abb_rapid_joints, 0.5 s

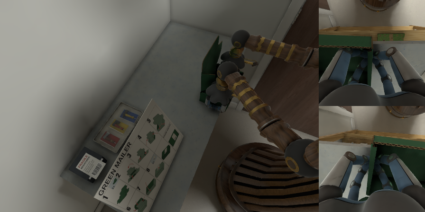R joints -7 6 -6 81 -3 -85 -53, 572 -154 20, 3 -6 -100, 40 92 -4, 8, tips 0 -16 174, 13 3 173, 2 12 172, -12 -6 172. L joints -67 0 43 87 0 -88 -4, 493 62 20, 0 1 -100, -89 46 1, 11, tips 0 10 173, 20 -4 168, 4 -21 168, -9 0 172. Torso joints 653. Base. Camera 273 614 972, 40 -31 -86, -70 -71 -7
T_ROB_R: MoveAbsJ [-6.7,5.6,-6.2,80.7,-3.4,-85.3,-53.4], vmax, fine, tool0;
T_ROB_R: g_MoveTo 8.4;
T_ROB_R: Set_thumb [0.0,-15.9,174.3];
T_ROB_R: Set_index [12.8,3.4,172.8];
T_ROB_R: Set_middle [2.1,12.1,171.6];
T_ROB_R: Set_ring [-12.2,-6.3,171.9];
T_ROB_L: MoveAbsJ [-66.9,0.0,43.3,87.2,-0.3,-87.5,-3.8], vmax, fine, tool0;
T_ROB_L: g_MoveTo 11.4;
T_ROB_L: Set_thumb [0.0,10.3,173.1];
T_ROB_L: Set_index [19.6,-4.0,168.4];
T_ROB_L: Set_middle [4.3,-20.7,168.2];
T_ROB_L: Set_ring [-8.7,0.2,172.2];
Set_torso [653.3];
Set_base [0.0,0.0,0.0];

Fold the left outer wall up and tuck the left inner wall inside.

T_ROB_R: MoveAbsJ [-8.4,16.5,-7.1,65.9,-1.9,-81.6,-52.8], vmax, fine, tool0;
T_ROB_R: g_MoveTo 0.0;
T_ROB_R: Set_thumb [0.0,1.1,163.1];
T_ROB_R: Set_index [-11.5,0.4,155.4];
T_ROB_R: Set_middle [0.1,-10.1,156.1];
T_ROB_R: Set_ring [10.5,0.0,155.7];
T_ROB_L: MoveAbsJ [-60.9,10.5,50.9,78.4,-8.8,-85.0,-14.1], vmax, fine, tool0;
T_ROB_L: g_MoveTo 0.0;
T_ROB_L: Set_thumb [0.0,-4.1,163.1];
T_ROB_L: Set_index [11.2,0.2,164.0];
T_ROB_L: Set_middle [-0.3,-14.6,164.7];
T_ROB_L: Set_ring [14.8,-0.3,154.8];
Set_base [0.2,0.1,0.1];
